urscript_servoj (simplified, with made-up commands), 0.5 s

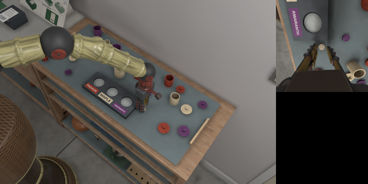R joints 58 54 22 58 0 46 -127, 428 -625 61, 0 0 -100, 93 -36 0, 36. Torso joints 420. Base. Camera -273 -761 1232, 55 13 -83, 28 -96 3
servoj([1.0057, 0.9364, 0.3772, 1.0181, 0.0008, 0.8062, -2.2083])
rq_move(186)
set_torso([0.420])
set_base([0.000, 0.000, 0.0000])

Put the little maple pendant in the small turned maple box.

servoj([1.0068, 0.9625, 0.3823, 1.0056, 0.0000, 0.7877, -2.2088])
rq_move(213)
